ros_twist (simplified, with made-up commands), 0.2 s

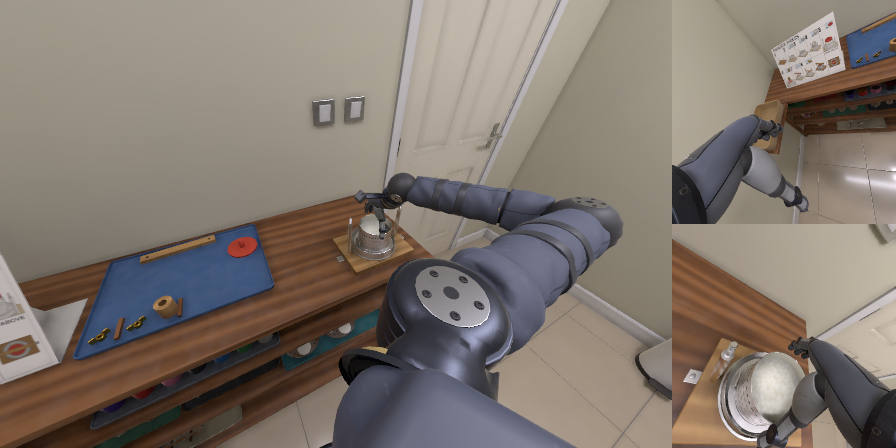R 293 -644 969, 0 0 -100, 68 -74 1, 96, tips 15 -24 116, 21 118 117, 4 119 118, -13 119 115, -28 113 96. L 310 461 1235, 0 0 -100, -100 0 0, 96, tips 15 12 123, 21 -106 124, 4 -106 125, -13 -107 122, -28 -104 102. Base. Head -59 39. Camera 95 -74 1441, 41 -67 -63, -85 -52 0

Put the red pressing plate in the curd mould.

right_twist: {linear: {x: 0.087, y: 0.080, z: 0.091}, angular: {x: 0.00, y: 0.00, z: 0.00}}
right_gripper: {position: 0.096}
right_thumb: {thumb_x: 0.000, thumb_y: 0.000, thumb_z: 0.000}
right_index: {index_x: 0.000, index_y: 0.000, index_z: 0.000}
right_middle: {middle_x: 0.000, middle_y: 0.000, middle_z: 0.000}
right_ring: {ring_x: 0.000, ring_y: 0.000, ring_z: 0.000}
right_little: {little_x: 0.000, little_y: 0.000, little_z: 0.000}
left_twist: {linear: {x: 0.000, y: 0.000, z: 0.000}, angular: {x: 0.00, y: 0.00, z: 0.00}}
left_gripper: {position: 0.096}
left_thumb: {thumb_x: 0.000, thumb_y: 0.000, thumb_z: 0.000}
left_index: {index_x: 0.000, index_y: 0.000, index_z: 0.000}
left_middle: {middle_x: 0.000, middle_y: 0.000, middle_z: 0.000}
left_ring: {ring_x: 0.000, ring_y: 0.000, ring_z: 0.000}
left_little: {little_x: 0.000, little_y: 0.000, little_z: 0.000}
cmd_vel: {linear: {x: 0.000, y: 0.000}, angular: {z: 0.00}}
head: {pan: 0.00, tilt: 0.00}
